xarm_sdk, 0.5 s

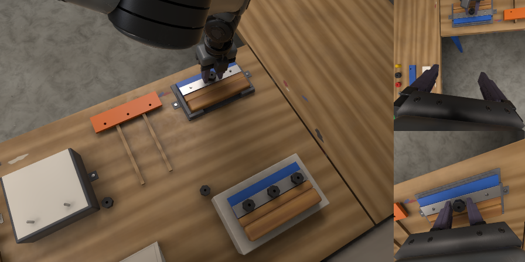R 491 -314 913, 0 0 -100, 99 -12 0, 35. L 529 -16 1107, 13 -40 -91, -96 18 -21, 94. Base. Camera 225 -660 1552, 21 30 -93, 89 -46 5
right.set_servo_cartesian([491.0, -314.3, 912.7, 179.9, 0.1, 83.3])
right.set_gripper_position(319)
left.set_servo_cartesian([529.1, -16.4, 1107.3, -166.9, -20.9, -105.6])
left.set_gripper_position(850)
base.move(0.0, 0.0, 0.0)

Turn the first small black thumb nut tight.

right.set_servo_cartesian([491.6, -314.4, 913.1, 179.9, 0.2, 104.3])
right.set_gripper_position(2)
left.set_servo_cartesian([529.3, -16.4, 1107.3, -166.9, -20.9, -105.6])
base.move(0.2, 0.1, 0.0)
